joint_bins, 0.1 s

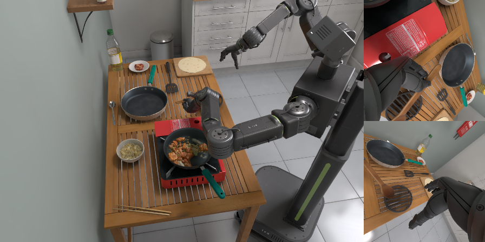R joints 139 18 -119 110 -87 69 -83, 486 -25 301, 0 0 -100, 98 -18 0, 81, tips 13 -10 103, 18 89 104, 3 90 105, -11 90 102, -24 88 86. L joints 79 59 -88 114 -132 60 28, 593 206 159, 86 -44 -25, 6 -41 91, 0, tips 13 -32 104, 17 -43 104, 3 -42 105, -11 -40 101, -24 -72 92. Torso joints 627. Camera -32 1091 1108, 42 -57 -71, -81 -58 -1

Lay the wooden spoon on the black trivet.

128 128 128 128 128 128 128 255 128 128 128 128 128 128 128 128 128 128 128 128 128 128 128 129 113 126 112 142 130 124 0 128 128 128 128 128 128 128 128 128 128 128 128 128 128 128 128
